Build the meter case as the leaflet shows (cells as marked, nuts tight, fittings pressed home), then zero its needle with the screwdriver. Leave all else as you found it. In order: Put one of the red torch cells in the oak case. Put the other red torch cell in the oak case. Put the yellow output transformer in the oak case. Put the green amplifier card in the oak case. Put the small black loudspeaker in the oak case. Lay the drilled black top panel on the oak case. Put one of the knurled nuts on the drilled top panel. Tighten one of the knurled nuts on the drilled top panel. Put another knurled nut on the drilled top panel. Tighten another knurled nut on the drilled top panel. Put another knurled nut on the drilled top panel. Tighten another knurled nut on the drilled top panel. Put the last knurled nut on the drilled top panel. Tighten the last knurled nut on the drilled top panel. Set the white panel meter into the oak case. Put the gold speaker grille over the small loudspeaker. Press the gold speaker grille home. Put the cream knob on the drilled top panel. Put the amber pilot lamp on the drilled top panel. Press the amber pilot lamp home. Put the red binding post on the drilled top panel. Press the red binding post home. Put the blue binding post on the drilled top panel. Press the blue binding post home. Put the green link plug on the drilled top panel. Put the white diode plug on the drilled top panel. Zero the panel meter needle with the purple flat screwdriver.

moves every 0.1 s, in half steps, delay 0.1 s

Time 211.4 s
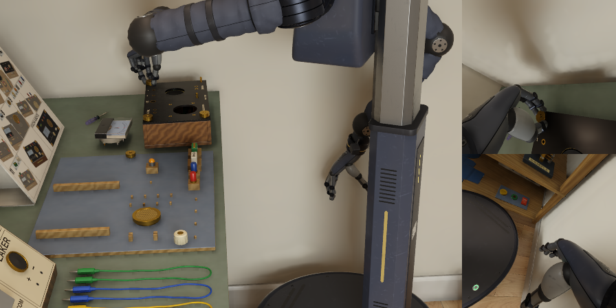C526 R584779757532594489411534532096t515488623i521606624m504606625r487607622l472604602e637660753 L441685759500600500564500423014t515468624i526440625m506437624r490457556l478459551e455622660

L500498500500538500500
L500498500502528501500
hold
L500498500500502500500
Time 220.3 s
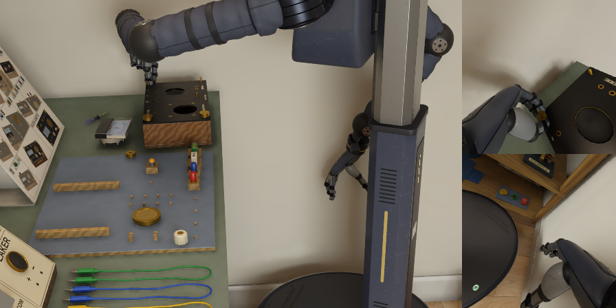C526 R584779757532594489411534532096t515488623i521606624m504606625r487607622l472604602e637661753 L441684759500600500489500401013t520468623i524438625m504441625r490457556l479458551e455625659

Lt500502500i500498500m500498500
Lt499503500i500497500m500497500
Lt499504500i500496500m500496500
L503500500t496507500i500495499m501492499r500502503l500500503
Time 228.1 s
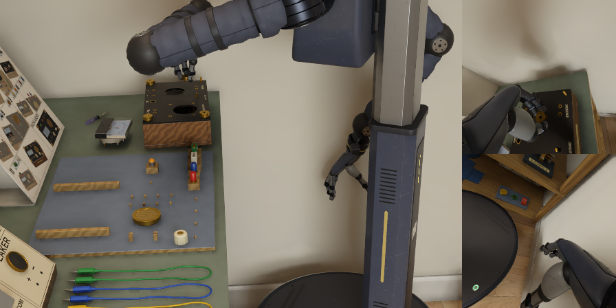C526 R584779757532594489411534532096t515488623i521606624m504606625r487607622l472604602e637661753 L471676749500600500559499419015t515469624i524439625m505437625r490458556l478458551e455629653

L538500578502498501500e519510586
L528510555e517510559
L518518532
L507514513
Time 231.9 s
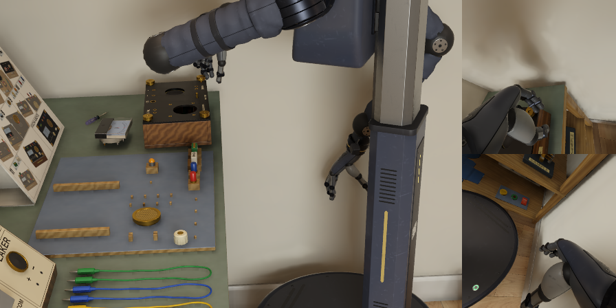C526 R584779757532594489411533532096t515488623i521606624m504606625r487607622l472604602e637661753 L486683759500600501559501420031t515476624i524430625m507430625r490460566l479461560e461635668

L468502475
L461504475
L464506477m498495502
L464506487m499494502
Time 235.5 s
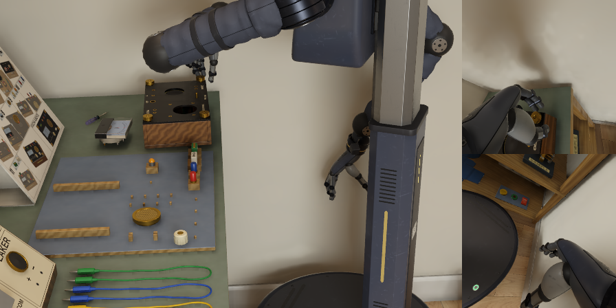C526 R584779757532594489411534532096t515488623i521606624m504606625r487607622l472604602e637660753 L482684762500600500560500420032t515476624i524429625m507428626r490460566l479461560e462635669

L519500479m500503499
L505498471m500501500
L495500471
L482502474m499501500
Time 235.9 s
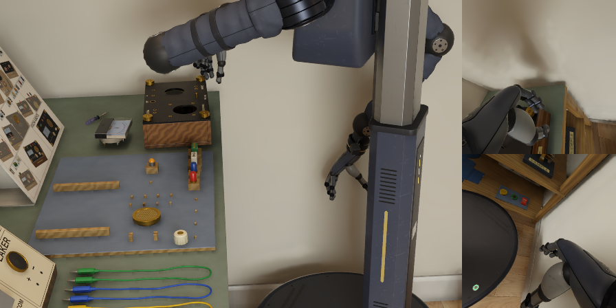C526 R584779757532594489411534532096t515488623i521606624m504606625r487607622l472604602e637661753 L486684759500600500560500420031t515476624i524431625m507430625r490460566l479461560e461635667

L470502477
L463504476
L463506479m498494502
L464506487m499493503
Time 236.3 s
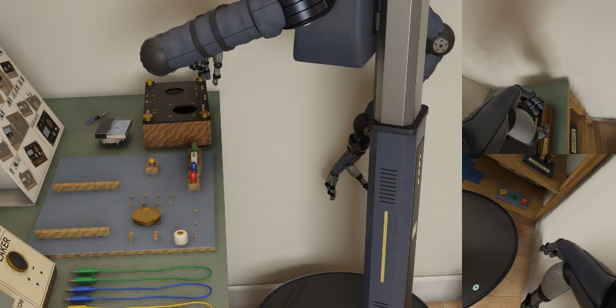C526 R584779757531594489411533532096t515488623i521606624m504606625r487607622l472604602e637661753 L482683754500600501560501420028t515476624i524431625m506436623r490460566l479461560e459634662

L463504499i499496500m499495502
L467502513m501499500
L474502523i500490502m501501499e499490514
L487502533i501487503e502492527
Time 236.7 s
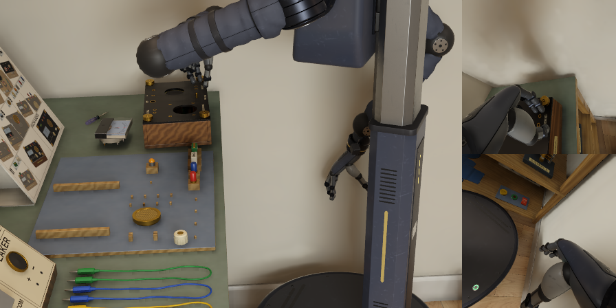C526 R584779757532594489411533532096t515488623i521606624m504606625r487607622l472604602e637661753 L476683753500600500560500420027t515476624i522439623m505428626r490460566l479461560e458634658

L503502538i502485503
L521502532i502489502
L526500522
L512500514i500504500
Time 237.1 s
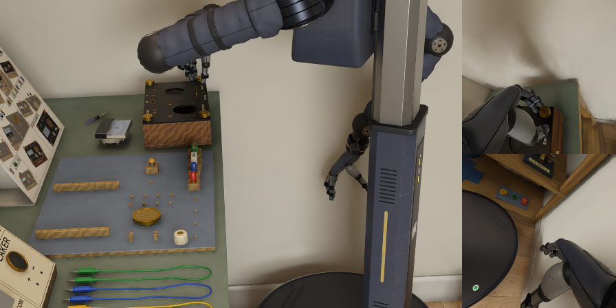C526 R584779757532594489411534532096t515488623i521606624m504606625r487607622l472604602e637661753 L476684759501600500560500420034t515476624i524425626m506430625r490460566l479461560e459633664

L497500510i500506499
L492500507i500506499m500501500
hold
hold
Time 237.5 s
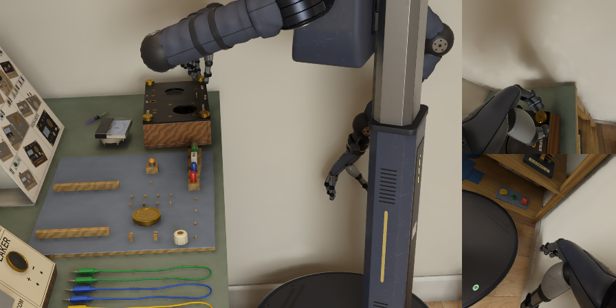C526 R584779757532594489411534532096t515488623i521606624m504606625r487607622l472604602e637661753 L477684762500600500560500420032t515476624i524429626m506430625r490460566l479461560e460633667

hold
L503500492
L509500489
L514500501
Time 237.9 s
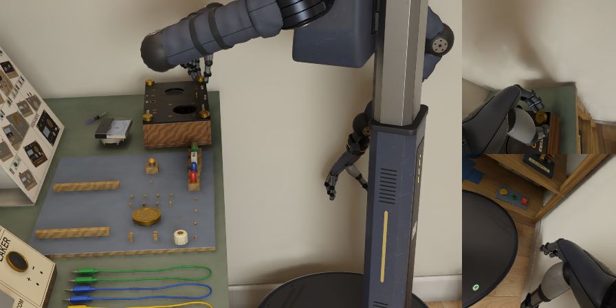C526 R584779757532594489411534532096t515488623i521606624m504606625r487607622l472604602e637661753 L477684761500600500560500420031t515476624i524430625m506430625r490460566l479461560e460634666

L520500513
L529500512
L532500502
L527500488m500502500
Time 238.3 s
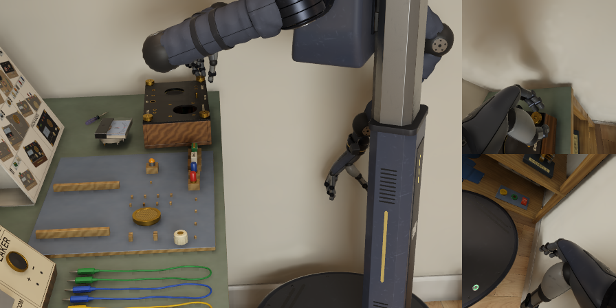C526 R584779757532594489411534532096t515488623i521606624m504606625r487607622l472604602e637661753 L481684763500600500560500420032t515476624i524430625m506429626r490460566l479461560e461634669

L518500476m500503499e497500490
L508500471e492496481
L495500471
L481502472
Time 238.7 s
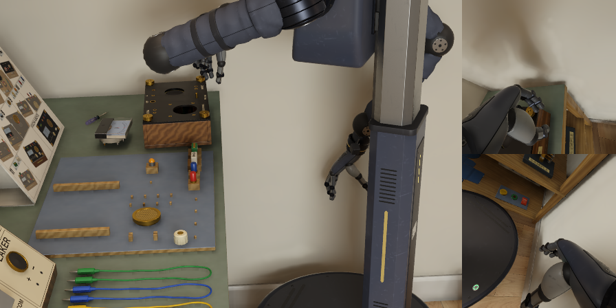C526 R584779757532594489411533532096t515488623i521606624m504606625r487607622l472604602e637661753 L486684758500600501560500420032t515476624i524430625m507429625r490460566l479461560e460635666

L468502475
L461504475
L464506477m498495502
L464506487m498494503
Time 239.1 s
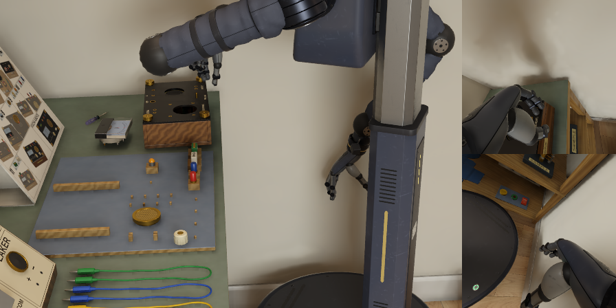C526 R584779757531594489411533532096t515488623i521606624m504606625r487607622l472604602e637661753 L482683754500600501559501420028t515476624i524431625m507436623r490460566l479461560e459634662

L463504499m499497502
L467504513i500493501m501499500
L474504523i500490502
L487502533i501487503
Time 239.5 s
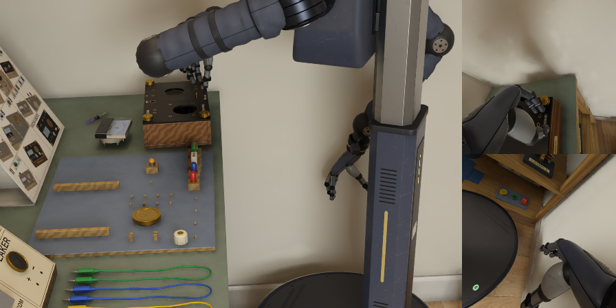C526 R584779757532594489411533532096t515488623i521606624m504606625r487607622l472604602e637661753 L476684753500600500560500420027t515476624i523439623m505430626r490460566l479461560e458633658

L503502538i501486503e504494531
L518500532i502490501
L528498522i501497500
L525498517i500503499
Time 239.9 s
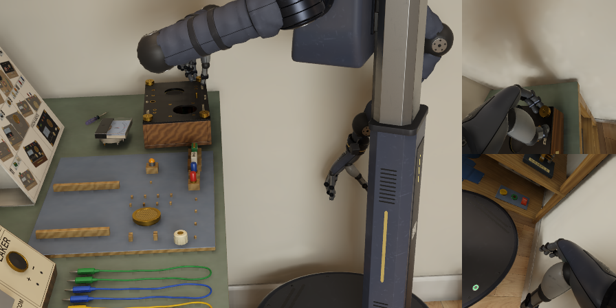C526 R584779757532594489411534532096t515488623i521606624m504606625r487607622l472604602e637661753 L476684759501600500560500420033t515476624i523425626m506430625r490460566l479461560e459633664

L522500517i500506499
L527502511m500502500
L532500502i500503500
L527500488m500503500
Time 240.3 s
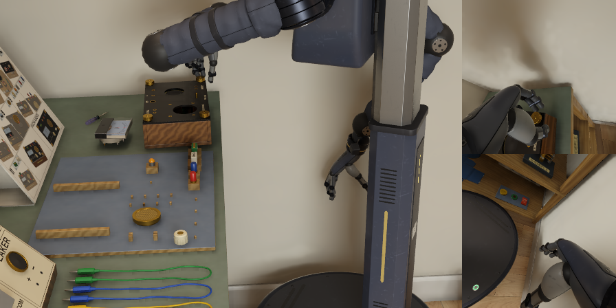C526 R584779757532594489411534532096t515488623i521606624m504606625r487607622l472604602e637661753 L481684762500600500560500420032t515476624i524429625m507429625r490460566l479461560e461634669

L520500478
L508500471m500501500
L493500469
L480502474m499502499
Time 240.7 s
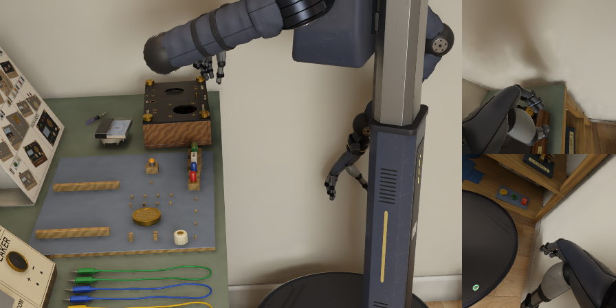C526 R584779757532594489411534532096t515488623i521606624m504606625r487607622l472604602e637661753 L486684759500600500560500420031t515476624i524430625m507429626r490460566l479461560e461635667

L468502475e488490473
L463504476e488488470
L464506477m498495502
L467506487m499494502
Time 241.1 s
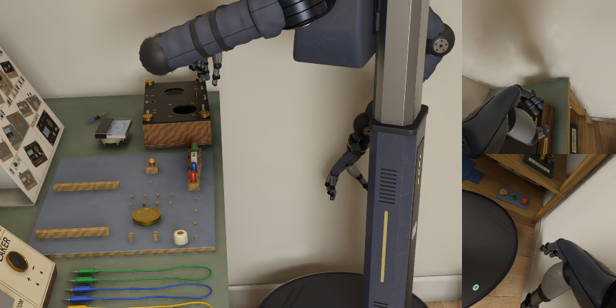C526 R584779757531594489411533532096t515488623i521606624m504606625r487607622l472604602e637661753 L482683754500600501560501420028t515476624i524431625m507436623r490460566l479461560e459634662

L464504500i500496501
L467504513m501499500
L473504522i500490502
L487502533i501487502
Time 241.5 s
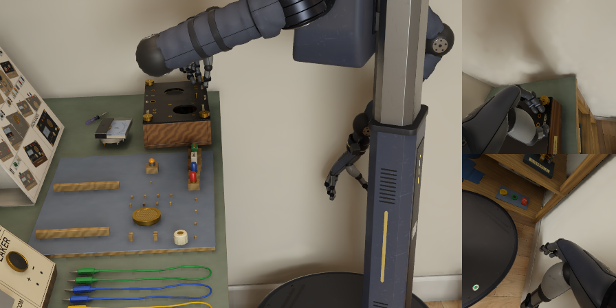C526 R584779757532594489411533532096t515488623i521606624m504606625r487607622l472604602e637661753 L476684753500600500560500420027t515476624i523439624m506430625r490460566l479461560e458633658

L503502538i502486502
L520500533i502489501
L530498523
L525498517i500503500
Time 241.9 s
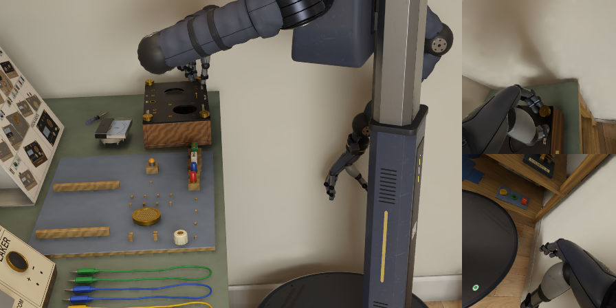C526 R584779757532594489411534532096t515488623i521606624m504606625r487607622l472604602e637661753 L476684759501600500560499420033t515476624i524425626m506430625r490460566l479461560e459633664

L522500517i500506500e506498525
L527502511
L532500502i500503500m500503500
L529500489m500503500
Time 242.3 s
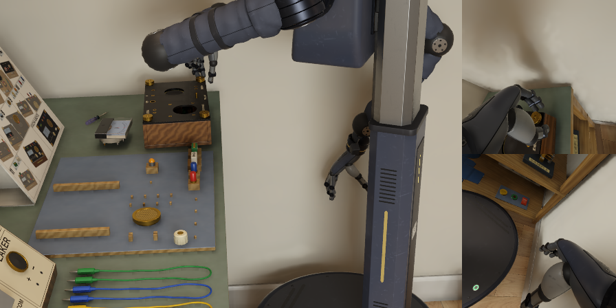C526 R584779757532594489411534532096t515488623i521606624m504606625r487607622l472604602e637661753 L482684763500600500560500420032t515476624i524429626m507428626r490460566l479461560e461634669

L520500478
L505500471
L495500471m500500499
L481502472m499501499
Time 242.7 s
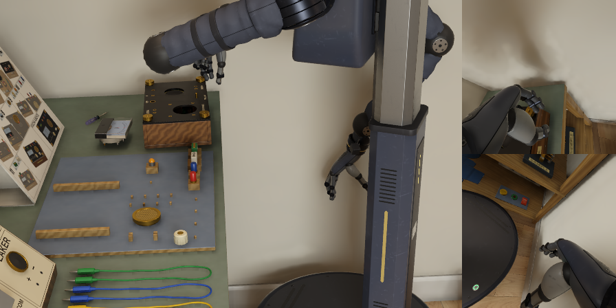C526 R584779757532594489411534532096t515488623i521606624m504606625r487607622l472604602e637661753 L486684758501600500560500420031t515476624i524430626m507430626r490460566l479461560e460635666

L468502475
L462502468
L463504466m498494502e487488462
L462504480m499495502
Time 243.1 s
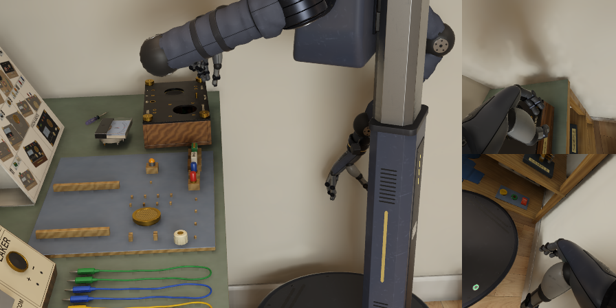C526 R584779757532594489411533532096t515488623i521606624m504606625r487607622l472604602e637661753 L481684752500600500560500420030t515476624i524431626m506432624r490460566l479461560e458634659

L460502499m500499501
L466500517m501500500
L475500529
L488500539
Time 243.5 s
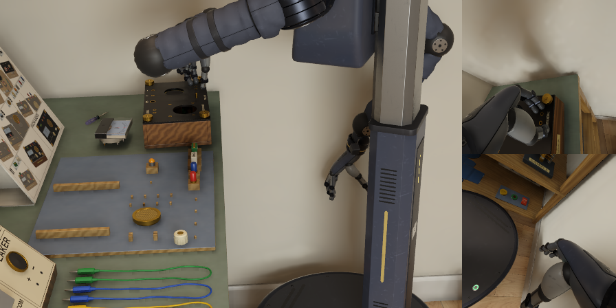C526 R584779757532594489411533532096t515488623i521606624m504606625r487607622l472604602e637661753 L474684753500600500560500420031t515476624i524430626m506430625r490460566l479461560e458632658

L499498540
L517498534
L526500525
L520502513
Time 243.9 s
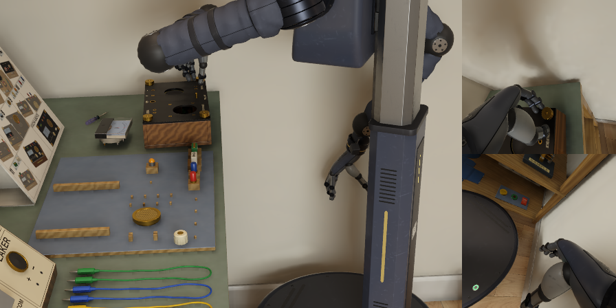C526 R584779757532594489411534532096t515488623i521606624m504606625r487607622l472604602e637661753 L474684760500600500560500420031t515476624i524430626m506430625r490460566l479461560e459633664

L508500503
hold
hold
Lt500496500i500505500m500504500
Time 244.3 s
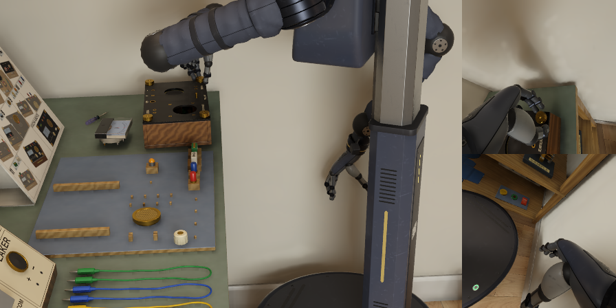C526 R584779757532594489411534532096t515488623i521606624m504606625r487607622l472604602e637661753 L477684762500600500560500420031t515476624i524430626m506430625r490460566l479461560e460633667

Lt500488500i500513500m500512500
Lt500488500i500513500m500512500
Lt500498499i499502499m500501499
Lt501493497i499501498m499502497r500500499l500499498
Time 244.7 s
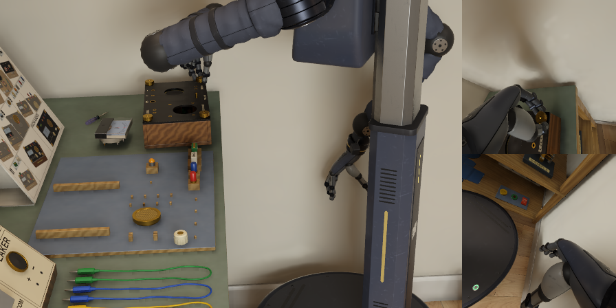C526 R584779757532594489411534532096t515488623i521606624m504606625r487607622l472604602e637661753 L477684762500600500560500420018t515470625i525439626m507436627r490460566l479461560e460633667

Lt502485495i498504497m499505496r500500497l501500497
L500500500500508500500t502484495i499507498m499507497e495490496
L498500499500544500500t501489497i499505498m500506498r500500497l501499497e483474476
L498500499500580500500t501489497i499506498m500507498r500500497l501500497
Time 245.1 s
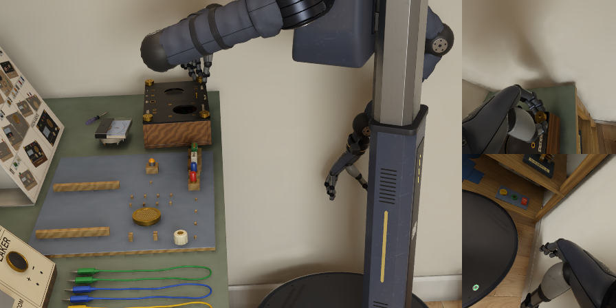C526 R584779757532594489411534532096t515488623i521606624m504606625r487607622l472604602e637661753 L477685762500600500555500416017t515468624i524438625m506435625r490460563l479461557e458631665

L498500499500588500500t501488496e475446473
L498500499501582498500t500486495i499507498m500508497r500500497l500500498
L498498499501568498500t499484495i499508498m500509497r500500497l500500498
L499498502501540498500t499483495l500500498
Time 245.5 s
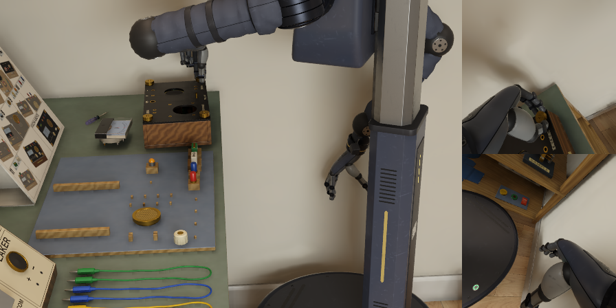C526 R584779757532594489411534532096t515488623i521606624m504606625r487607622l472604602e637661753 L476685761500600499503499400016t517468624i524438625m506436625r490460561l479461554e455623661

Lr500499497l500499498
Lt498482494
hold
L500500500500506500500t499478492i498510497m500510496r499499499l500499499e499492502
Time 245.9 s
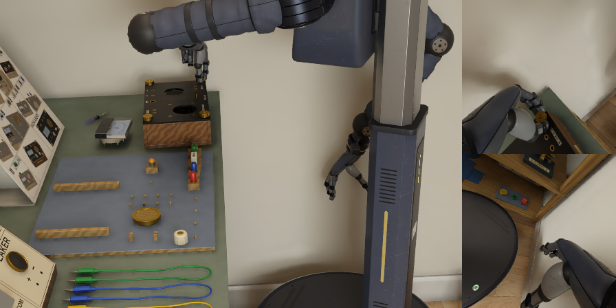C526 R584779757532594489411534532096t515488623i521606624m504606625r487607622l472604602e637661753 L476684761500600500485500401016t517469624i524439625m505437625r491459557l479460552e454621661

L500500500500524500500t500472488i497513495m500513494
L499500502500536500500t500471488r499498499
L499498502500526500500t500470487i497515495m500515494l500499500
Lm500515494
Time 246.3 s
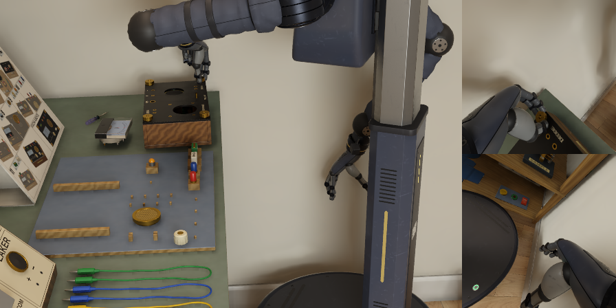C526 R584779757532594489411534532096t515488623i521606624m504606625r487607622l472604602e637660753 L476685761500600500471500404015t516468624i524439625m505437625r490458556l478459551e454620662

hold
hold
L499500502500522500500
L499500502500540500500
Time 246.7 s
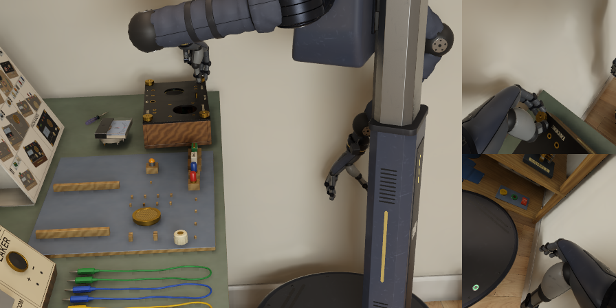C526 R584779757532594489411533532096t515488623i521606624m504606625r487607622l472604602e637660753 L476684761500600500465500406014t516468624i524440625m505437625r490457556l478458551e455621663

L502498501501530498500
hold
L502500501500502500500t499469486
hold
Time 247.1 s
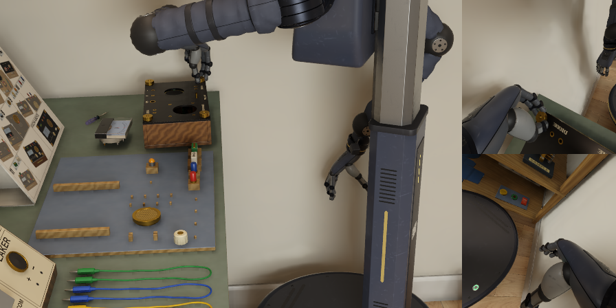C526 R584779757532594489411534532096t515488623i521606624m504606625r487607622l472604602e637660753 L476684761501600500450501414014t516468624i524440625m505438625r490457556l478458551e456623664

L502498501500504500500
L499500502500522500500
L499500502500538500500t498470486i497514494
L500498503500530500500
